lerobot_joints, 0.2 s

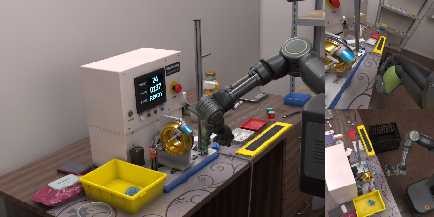R joints 122 35 48 106 -101 -90 172, 508 -181 170, 41 -2 -91, -17 -98 -5, 11, tips 19 32 97, 21 68 97, 6 50 71, -12 46 64, -26 44 58. Torso joints 747. Camera -223 962 763, 60 -73 -32, -79 -61 -6
{"j1.pos": 121.6, "j2.pos": 35.3, "j3.pos": 48.3, "j4.pos": 106.2, "j5.pos": -100.8, "j6.pos": -90.2, "j7.pos": 172.4, "grip.pos": 13, "thumb_x.pos": 18.6, "thumb_y.pos": 32.3, "thumb_z.pos": 97.0, "index_x.pos": 20.6, "index_y.pos": 68.2, "index_z.pos": 97.4, "middle_x.pos": 6.3, "middle_y.pos": 50.0, "middle_z.pos": 70.7, "ring_x.pos": -12.1, "ring_y.pos": 46.1, "ring_z.pos": 63.7, "little_x.pos": -26.0, "little_y.pos": 43.8, "little_z.pos": 58.0, "t1.pos": 747.4}

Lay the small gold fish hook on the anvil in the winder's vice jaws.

{"j1.pos": 119.3, "j2.pos": 33.2, "j3.pos": 47.9, "j4.pos": 103.3, "j5.pos": -99.5, "j6.pos": -89.9, "j7.pos": 170.7, "grip.pos": 12, "thumb_x.pos": 18.7, "thumb_y.pos": 32.2, "thumb_z.pos": 97.1, "index_x.pos": 20.4, "index_y.pos": 68.3, "index_z.pos": 97.4, "middle_x.pos": 6.2, "middle_y.pos": 50.0, "middle_z.pos": 70.8, "ring_x.pos": -12.1, "ring_y.pos": 46.2, "ring_z.pos": 64.0, "little_x.pos": -26.0, "little_y.pos": 43.8, "little_z.pos": 58.8, "t1.pos": 747.4}
